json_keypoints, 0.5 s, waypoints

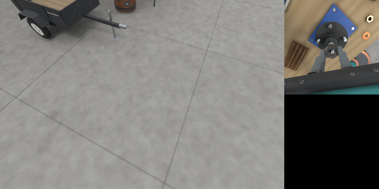R 603 -212 1003, 0 0 -100, -55 -83 0, 31. Base. Camera -3080 -2258 1798, 42 23 -88, 49 -87 0
{"arm": {"points": [603.4, -212.1, 1122.6, 617.1, -190.4, 1002.7, 588.9, -233.0, 1002.6]}, "base": [0.0, 0.0, 0.000]}

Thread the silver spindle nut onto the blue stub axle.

{"arm": {"points": [603.2, -211.1, 1093.7, 608.4, -202.4, 973.7, 597.4, -219.1, 973.7]}}
